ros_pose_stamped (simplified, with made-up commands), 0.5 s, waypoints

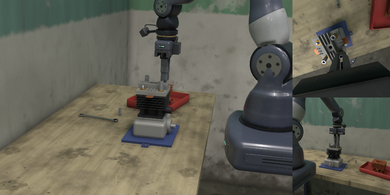R 380 -137 952, 0 0 -100, -9 -100 0, 11. Base. Camera 203 1101 1238, 18 -94 -27, -98 -20 3
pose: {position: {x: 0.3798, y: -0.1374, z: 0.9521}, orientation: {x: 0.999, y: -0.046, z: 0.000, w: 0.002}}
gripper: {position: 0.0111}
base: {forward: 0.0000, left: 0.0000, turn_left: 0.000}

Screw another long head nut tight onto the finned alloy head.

pose: {position: {x: 0.3808, y: -0.1375, z: 0.9521}, orientation: {x: 0.993, y: -0.118, z: 0.002, w: 0.002}}
gripper: {position: 0.0212}
base: {forward: 0.0000, left: -0.0001, turn_left: 0.000}
